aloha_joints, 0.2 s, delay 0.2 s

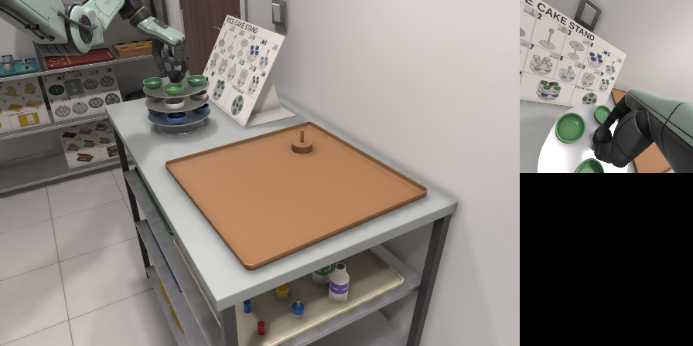R joints -41 48 54 -38 -100 85, 679 356 180, 0 0 -100, 64 -77 0, 21, tips 18 28 149, 20 81 150, 8 54 84, -13 50 74. Torso joints 760. Base. Camera -34 -709 562, 61 61 -51, 69 -72 -3
[-0.715, 0.832, 0.934, -0.659, -1.739, 1.475, 0.18, 0.018, 0.028, 0.149, 0.020, 0.081, 0.150, 0.008, 0.054, 0.084, -0.013, 0.050, 0.074, 0.760, 0.000, 0.000, 0.000]

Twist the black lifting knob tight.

[-0.715, 0.834, 0.933, -0.657, -1.739, 1.475, 0.20, 0.003, 0.029, 0.149, 0.036, 0.082, 0.150, 0.008, 0.054, 0.084, -0.013, 0.050, 0.074, 0.760, 0.000, 0.000, 0.000]
